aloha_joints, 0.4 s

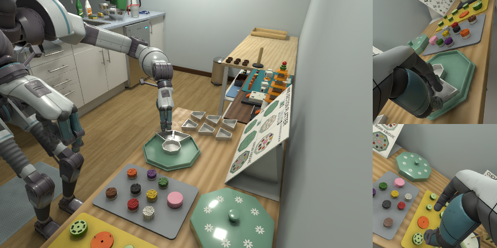R joints 103 68 -58 130 -116 86 -123, 636 -274 284, 0 0 -100, 100 0 0, 28, tips 21 25 153, 22 91 155, 9 54 93. L joints 69 62 -50 117 73 -44 -8, 669 194 62, 15 -15 -98, -60 77 -21, 9, tips 22 -42 153, 34 -72 154, 10 -71 154. Torso joints 403. Base. Camera 1071 -577 647, -31 78 -55, 92 39 5
[1.197, 1.085, -0.867, 2.037, 1.266, -0.776, -0.147, 0.07, 0.022, -0.042, 0.153, 0.034, -0.072, 0.154, 0.010, -0.071, 0.154, 1.789, 1.193, -1.014, 2.265, -2.031, 1.507, -2.150, 0.23, 0.021, 0.025, 0.153, 0.022, 0.091, 0.155, 0.009, 0.054, 0.093, 0.403, 0.000, 0.000, 0.000]

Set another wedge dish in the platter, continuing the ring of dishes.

[1.372, 1.006, -0.881, 1.745, 1.578, -1.083, -0.596, 0.19, 0.022, -0.037, 0.153, 0.034, -0.079, 0.155, 0.009, -0.079, 0.155, 1.789, 1.194, -1.013, 2.266, -2.031, 1.506, -2.150, 0.23, 0.021, 0.024, 0.153, 0.021, 0.091, 0.155, 0.008, 0.055, 0.093, 0.403, 0.000, 0.000, 0.000]
